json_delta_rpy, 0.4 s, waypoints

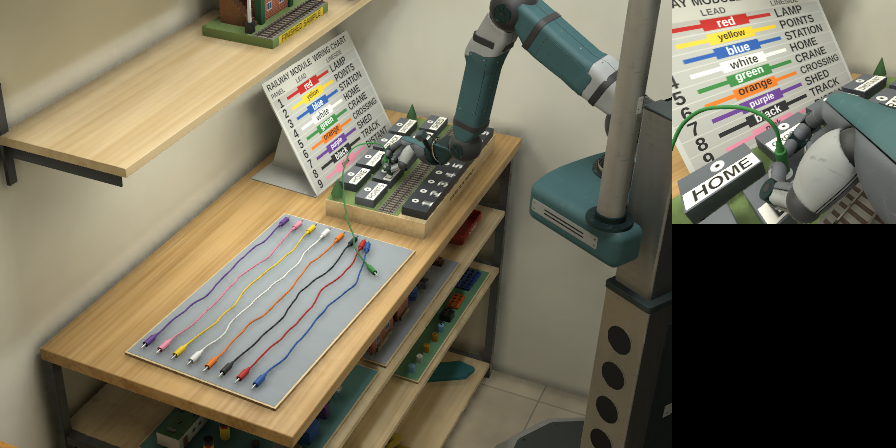R 611 214 895, 39 68 -62, 89 -46 5, 4, tips 20 33 106, 18 58 108, 7 45 63. Base. Camera -1200 1541 2102, 71 -47 -52, -55 -84 0

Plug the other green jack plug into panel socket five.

{"arm": {"position": {"x": -9.5, "y": -19.8, "z": 32.0}, "rotation": {"roll": 0.0, "pitch": -0.1, "yaw": -1.5}, "grip": 0.12, "thumb": {"thumb_x": -2.3, "thumb_y": -4.2, "thumb_z": 0.0}, "index": {"index_x": -1.3, "index_y": 7.5, "index_z": -0.3}, "middle": {"middle_x": -1.0, "middle_y": -1.0, "middle_z": 9.0}}, "base": {"forward": 0.1, "left": 0.0, "turn_left": 0.0}}
